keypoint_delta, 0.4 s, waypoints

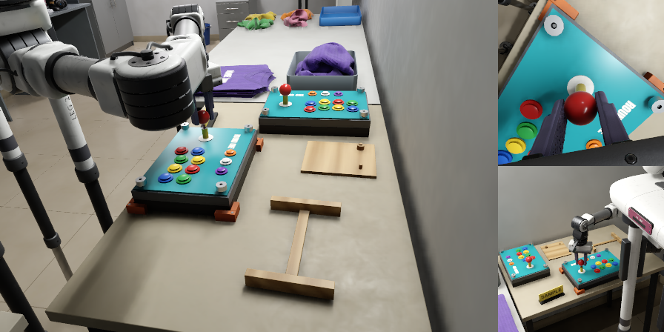R -139 368 839, 1 100 -1, 79 0 62, 33. Base. Camera 480, -4 52 85, 100 7 0

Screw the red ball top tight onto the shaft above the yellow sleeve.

R500503500525501520474501479 B500500500
